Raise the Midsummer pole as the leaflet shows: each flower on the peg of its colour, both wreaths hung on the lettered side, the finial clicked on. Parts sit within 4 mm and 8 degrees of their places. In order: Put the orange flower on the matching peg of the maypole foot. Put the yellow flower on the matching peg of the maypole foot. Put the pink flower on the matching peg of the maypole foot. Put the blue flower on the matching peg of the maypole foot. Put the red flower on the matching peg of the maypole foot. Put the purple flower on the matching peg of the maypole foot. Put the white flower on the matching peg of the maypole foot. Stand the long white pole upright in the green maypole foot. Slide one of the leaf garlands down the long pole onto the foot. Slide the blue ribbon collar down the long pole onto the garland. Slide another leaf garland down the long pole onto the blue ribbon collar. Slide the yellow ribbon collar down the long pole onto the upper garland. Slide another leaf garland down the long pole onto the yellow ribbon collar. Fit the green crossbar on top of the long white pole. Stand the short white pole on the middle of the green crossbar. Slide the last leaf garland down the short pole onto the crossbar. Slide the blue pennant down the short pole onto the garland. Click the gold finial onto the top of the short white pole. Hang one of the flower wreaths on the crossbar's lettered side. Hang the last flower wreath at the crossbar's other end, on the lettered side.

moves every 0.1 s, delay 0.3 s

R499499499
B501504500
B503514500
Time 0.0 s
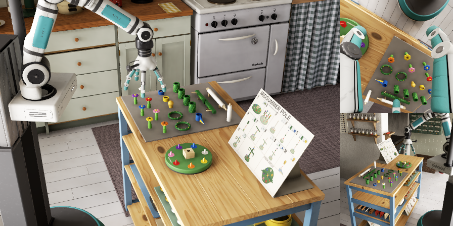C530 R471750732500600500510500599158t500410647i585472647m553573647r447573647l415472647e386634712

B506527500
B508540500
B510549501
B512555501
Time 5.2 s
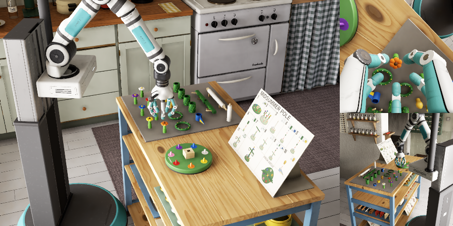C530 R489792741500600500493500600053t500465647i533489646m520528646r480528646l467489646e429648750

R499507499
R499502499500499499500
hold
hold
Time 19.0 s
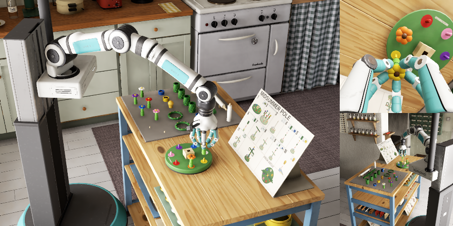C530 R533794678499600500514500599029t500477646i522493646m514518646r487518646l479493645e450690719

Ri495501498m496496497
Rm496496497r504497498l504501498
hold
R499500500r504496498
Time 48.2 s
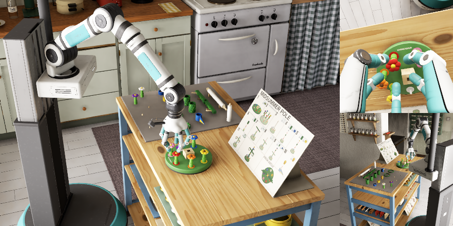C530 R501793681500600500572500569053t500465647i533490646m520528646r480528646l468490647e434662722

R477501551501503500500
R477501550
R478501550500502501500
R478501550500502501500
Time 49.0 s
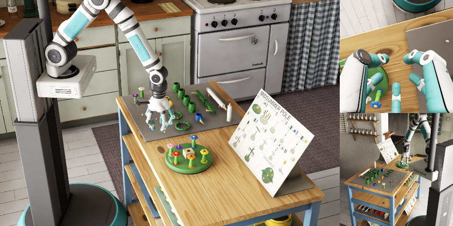C530 R483795726500600499576501564053t500465647i533490647m520528646r480528646l467489646e427647744

R478501550501502500500
R478501550500502500500
R477501550500502500500
R477501549501502500500
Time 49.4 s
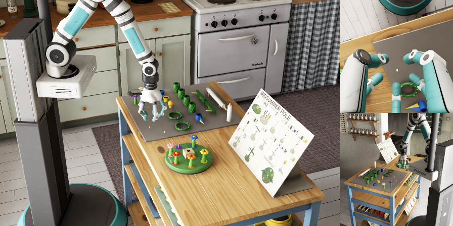C530 R474795749500600499579500562053t500465647i533490647m520528646r480528646l467489646e424643755

R478501549501502500500
R478500550501502500500
R478500550501503501500
R477501549
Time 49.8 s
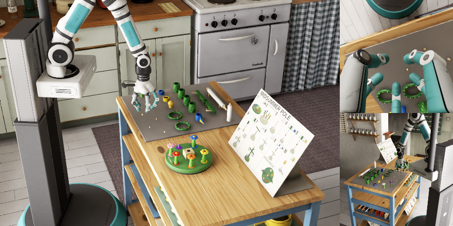C530 R465796772500600499581500559053t500465647i533490647m520528646r480528646l467489646e420642767

R478502550501502500500
R478501549502502500500
R479500548502502500500
R482500541501502500500
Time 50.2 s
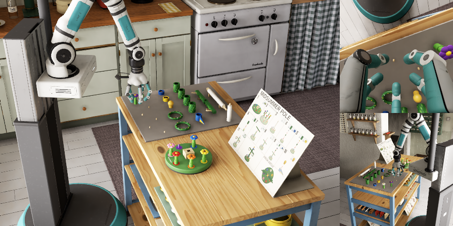C530 R456797795500600499583501556053t500465647i533490647m520528646r480528646l467489646e416642779

R487501530
R492500517501501501500
R497499506
hold
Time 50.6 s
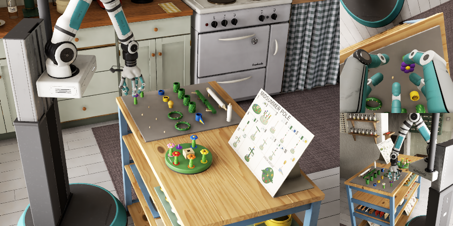C530 R448797815501600499584500554053t500465647i533490647m520528646r480528646l467489646e413643788

hold
hold
hold
hold
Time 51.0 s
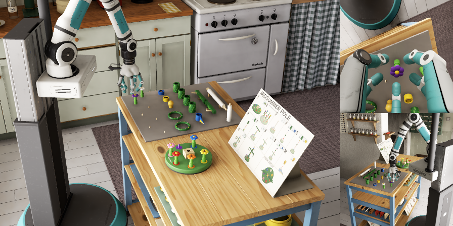C530 R447797818500600500585500553053t500465647i533490647m520528646r480528646l467489646e412643789

hold
R508507499t500503500i497501500m499498500r502498500l503501500
R516514499t500507500i493502500m496495500r504495500l506502500
R513519499t500510500i490503500m495492500r505492500l509503500
R506519499t500503500i498500500m499498500r501498500l502501500
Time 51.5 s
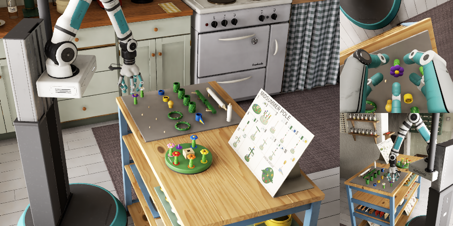C530 R448799818500600500585500553052t500466647i533490647m520528646r480528646l467489646e414644789

R501512499t500509496i487504494m492489495r508489495l513504495
Rt500501500i498501500m499500500r501499500l501501500
Rt500503501i497501501m498498501r502498501l503501501
Rt500502499i495502498m497496498r503496498l505502498
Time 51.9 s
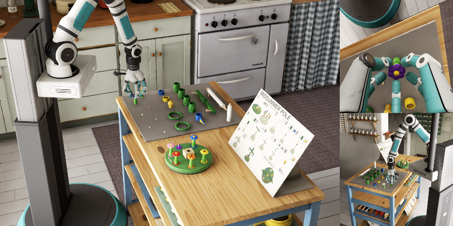C530 R452806818500600500585500553037t500474646i525492646m516521646r484521646l475492646e421650793

Rt500515491i478507486m487481487r514481486l522507486
Rt500523485i468510476m480473477r520472476l532511476
Rt500519489i473509481m483477482r517476481l528510481
R499497499i473510481m484477482
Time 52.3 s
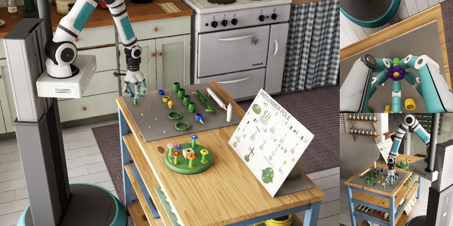C530 R452806818500600500585500553029t500478645i521493645m513518644r487518645l478493645e420650793

R499488499t500519489r517476481
R500476498r516476481
R504465490t500518489
R509460480
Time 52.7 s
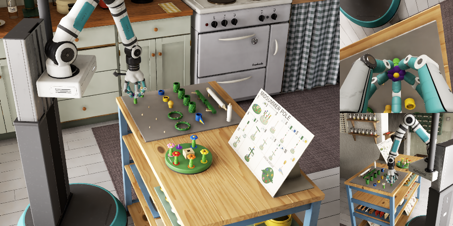C530 R452804818500600500585500553027t500479644i520493644m513518644r488518644l479493644e419649792

R516471467
R522486457
R525495452
R526497450i473511480m484476481
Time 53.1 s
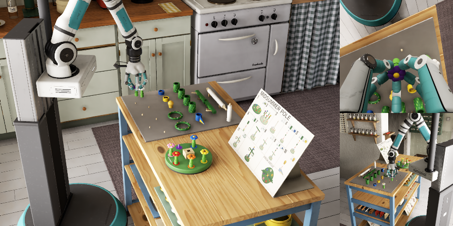C530 R456790809500600500585500553027t500479644i520493644m513518644r488518644l479493644e412640780

R526497450
R525497450
R525497450
R526497450
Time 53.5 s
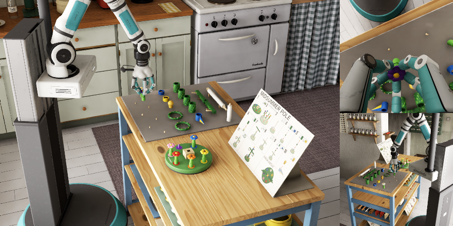C530 R467788787500600501585500553027t500479644i520493644m513518644r488518644l479493644e415639770

R526497450
R525497450
R525497450
R526498450
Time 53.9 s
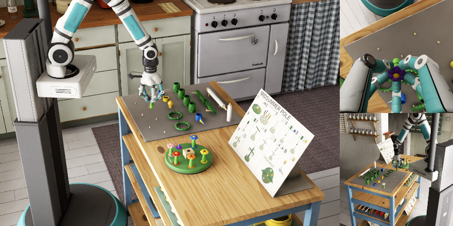C530 R478787765500600501585500553027t500479644i520493644m513518644r488518644l479493644e419641760

R526498450
R525497450
R525497450r516475481l527511482
R525497450
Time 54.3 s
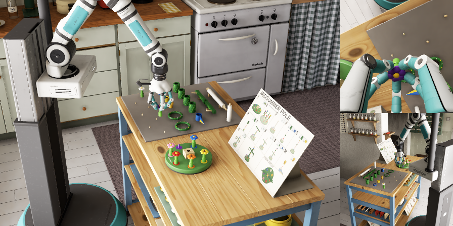C530 R489786743500600500585500553027t500479644i520493644m513518644r488518644l479493644e425644751

R525497451
R525498452
R522509457
R517521466
